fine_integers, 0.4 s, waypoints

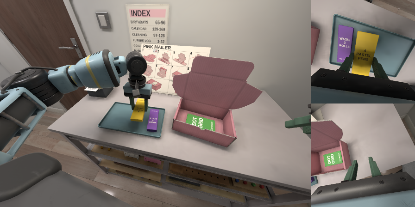R 512 -305 180, 45 5 -89, -6 -100 -8, 33. L 526 215 77, -8 0 -100, -18 98 2, 53. Base. Camera 215 27 426, 70 24 -67, 33 -95 0
51192,-30453,17966,-29920,1154,-7053,3278,52629,21509,7658,2805,-30446,-179,5257,0,0,0

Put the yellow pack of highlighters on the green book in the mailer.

51236,-30419,17935,-29923,1151,-7044,3278,55687,18055,11179,12916,-27853,526,5035,-3,-7,0
